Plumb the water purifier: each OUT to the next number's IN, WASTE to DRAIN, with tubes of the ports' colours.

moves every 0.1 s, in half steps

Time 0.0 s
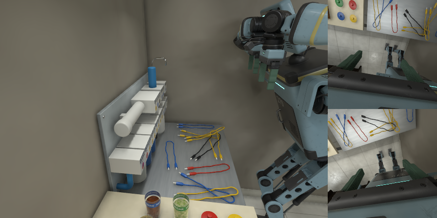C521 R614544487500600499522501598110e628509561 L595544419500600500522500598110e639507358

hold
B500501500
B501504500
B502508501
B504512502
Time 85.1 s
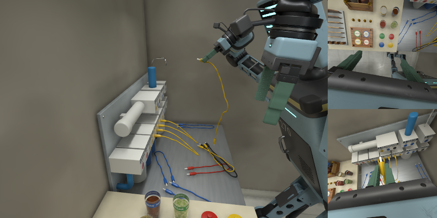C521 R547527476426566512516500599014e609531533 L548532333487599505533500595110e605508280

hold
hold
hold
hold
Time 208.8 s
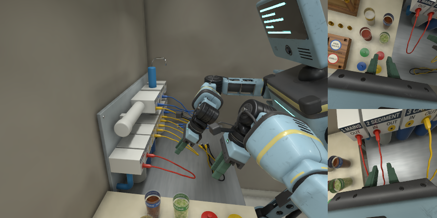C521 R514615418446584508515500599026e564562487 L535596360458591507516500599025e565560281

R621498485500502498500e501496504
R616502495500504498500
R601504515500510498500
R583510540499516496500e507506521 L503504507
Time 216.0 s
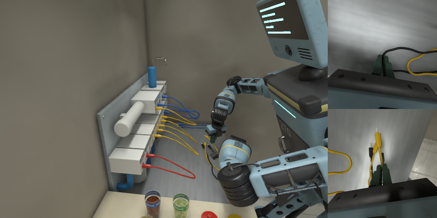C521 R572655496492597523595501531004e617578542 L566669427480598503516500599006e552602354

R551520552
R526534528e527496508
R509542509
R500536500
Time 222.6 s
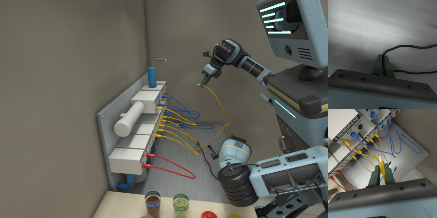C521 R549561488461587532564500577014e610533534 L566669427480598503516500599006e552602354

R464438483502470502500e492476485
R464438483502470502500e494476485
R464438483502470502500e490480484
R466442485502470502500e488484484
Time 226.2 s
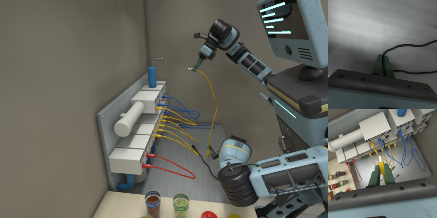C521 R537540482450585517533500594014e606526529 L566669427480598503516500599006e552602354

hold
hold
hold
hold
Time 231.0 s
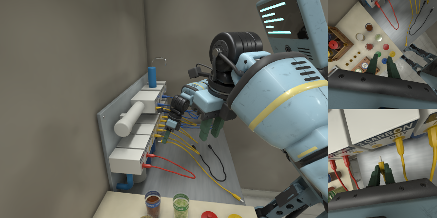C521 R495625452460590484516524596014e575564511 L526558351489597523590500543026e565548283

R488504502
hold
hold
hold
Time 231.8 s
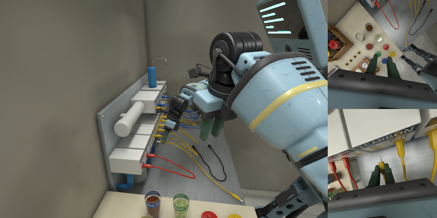C521 R494625452460590484516524596014e574565510 L526558351489597523590500543026e565548283

hold
R486498502
R471498502
R469498502
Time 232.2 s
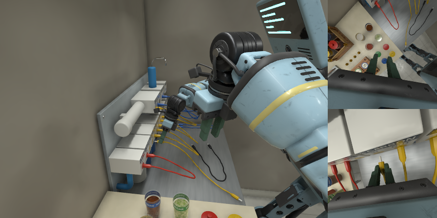C521 R490625452460590484516524596014e573565508 L526558351489597523590500543026e565548283

R475500504
R473500504
R469500506
R460502508
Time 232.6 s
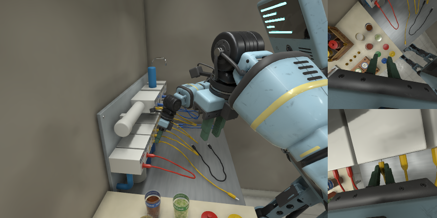C521 R486625453461591484516524596014e571566504 L527557351489597523590500543026e565548283

R458502508
R460502508
R469502508
R485502504
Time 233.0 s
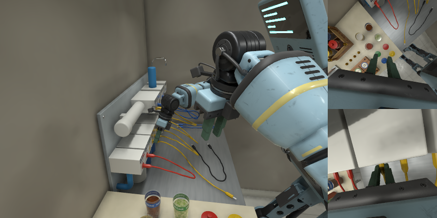C521 R485625453463591484516524596014e570567502 L527557351489597523590500543026e565548284

R500502502e510492518
R502502500e506492513
Re501496504
hold
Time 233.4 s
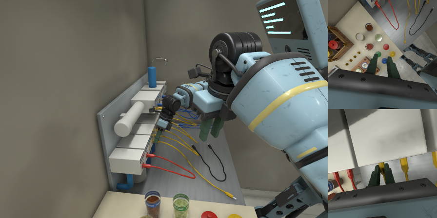C521 R485625453460590484516524596014e571566504 L526558351489597523590500543026e565548283

hold
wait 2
R502500500500500500512
hold
hold
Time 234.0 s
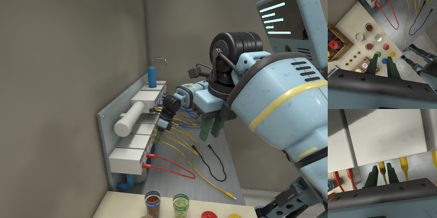C521 R485625453460590484516524596026e571566504 L526558351489597523590500543026e565548284

hold
R504488503
R513468506
R534456505500490500500
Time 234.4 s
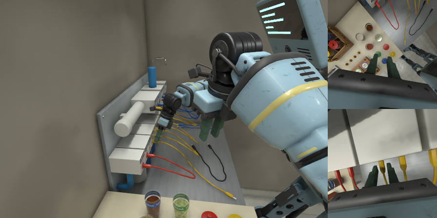C521 R486622454460590484516524596026e572564506 L526558351489597523590500543026e565548284

R557456500502474500500
R576464491504458503500
R592480481506446503500e537488550
R595496469506438503500e536494544
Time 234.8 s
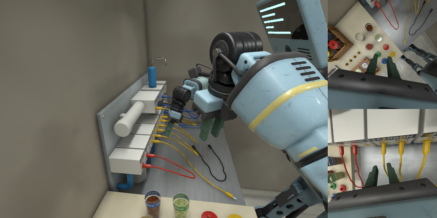C521 R502614452464590476488521597026e579561517 L526558351489597524590500543026e565548283

R591508459503434505500e528504532
R586518448503434505500
R583524441503434505500
R580524437501434506500
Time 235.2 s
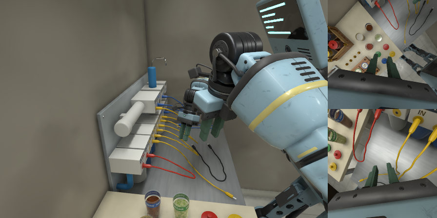C521 R521617441475590464442516580026e583563521 L526558351489597523590500543026e565548283

R578528435501434506500
R580526435499434506500e490516488
R580526435499436506500e486514484
R580526437497436508500e483520477
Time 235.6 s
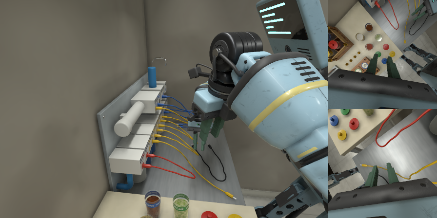C521 R538623427490589455410512543026e581567519 L526558351489597523590500543026e565548284

R580528437497434508500e480524473
R577530441497434506500e476526468
R575532444495436505500e477528464
R565540453495436505500
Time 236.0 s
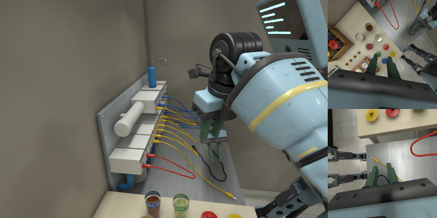C521 R555630414509588453400507495026e576572512 L526558351489597523590500543026e565548284

R552554465493434505500
R533570479493434503500
R517584492493436503500
R510582499493444503500
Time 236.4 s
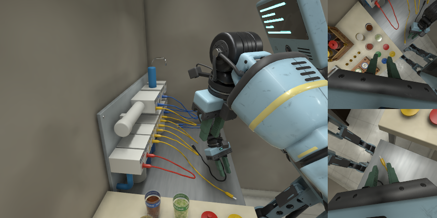C521 R563645409528586458414503448026e573584503 L526558351489597523590500543026e565548283

R506562503493458503500e496532473
R502536502496474501500
hold
hold
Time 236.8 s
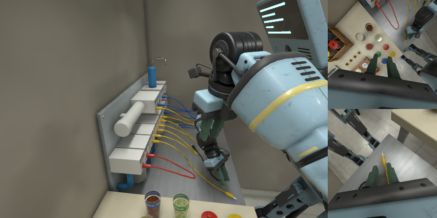C521 R564654409536585462428501431026e573589499 L526558351489597523590500543026e565548283

R500500500500500502500
R500500500
hold
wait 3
R498498500
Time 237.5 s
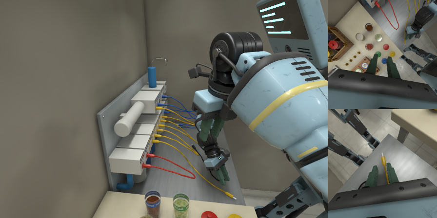C521 R564654409536586462428500431026e573588499 L526558351489597523590500543026e565548283

hold
R500500500
hold
R502504500
R507520493
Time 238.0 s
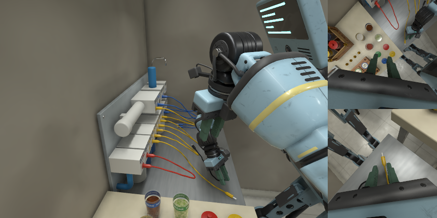C521 R564654409536586462428500431026e573589499 L526558351489597523590500543026e565548283

R512540484498502498500
R517554478497502495500
R519556479496500497500
R514544484498500498500
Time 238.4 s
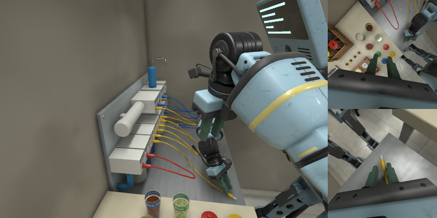C521 R568664405537584461427500431026e574596495 L526558351489597523590500543026e565548283

R507526491
R503510496
hold
hold
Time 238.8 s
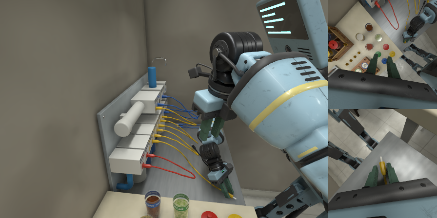C521 R569668404538584460427501432026e575598494 L526558351489597523590500543026e565548283

R500500500500500500475
hold
hold
hold
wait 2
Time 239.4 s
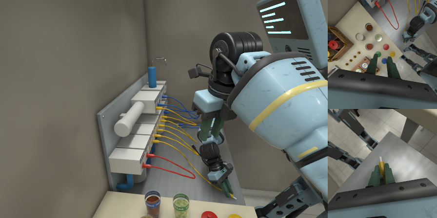C521 R569668404538584460427501432014e575598494 L526558351489597523590500543026e565548283

R497476504e495480507
R493452505500504500500e491468517
R483436508500518500500e496462530
R474430510500534500500
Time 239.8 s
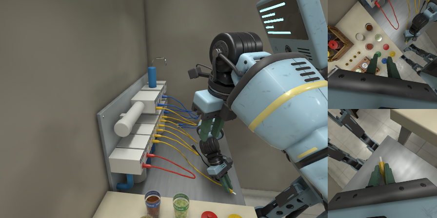C521 R567659405535584458423500436014e573593497 L526558351489597523590500543026e565549283

R464428511500550500500
R460436510500560500500
R456440512500564500500
R454440513500564500500e513458538
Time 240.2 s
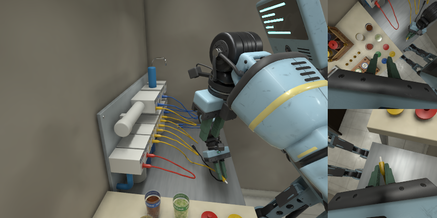C521 R557643408511584447402500479014e577582509 L526558351489597524590500543026e565548283

R449446515500566500500e510458532
R447452519500566500500
R442460522500566500500
R440466524500566500500
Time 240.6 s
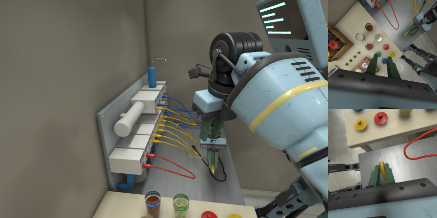C521 R547634411488584447402500522014e578577513 L526558351489597523590500543026e565548283

R435474527500566500500
R431478530500566500500
R426484534500566500500e493494493
R428490534500566500500
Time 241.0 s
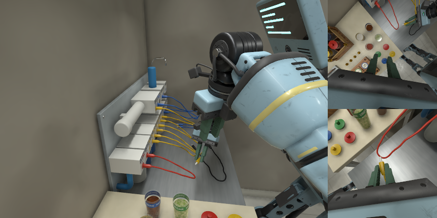C521 R532628418464584458424500565014e578576513 L526558351489597523590500543026e565548284

R428490536502566500500
R428490538502566500500
R430490538500564502500
R430490538500564502500e479496465
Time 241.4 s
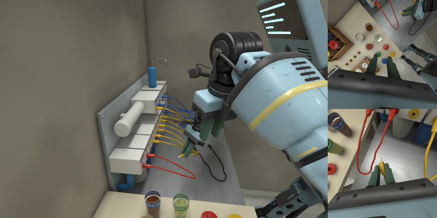C521 R516626426449584480464500593014e575577508 L526558351489597523590500543026e565548284

R430490538500566500500e474492456
R430490536502564500500e474494454
R429494532502550500500e476496454
R428494526500534502500e480494459
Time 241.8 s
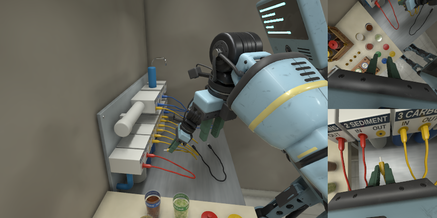C521 R501625434446584505509500600014e569576498 L526558351489597523590500543026e565548284

R437496519500516500500
R452498511500504500500
R475498504
R492500501
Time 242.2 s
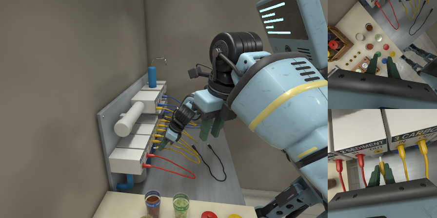C521 R490624437446584509516500599014e567575493 L526558351489597523590500543026e565548284

hold
hold
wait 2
R502502500
hold
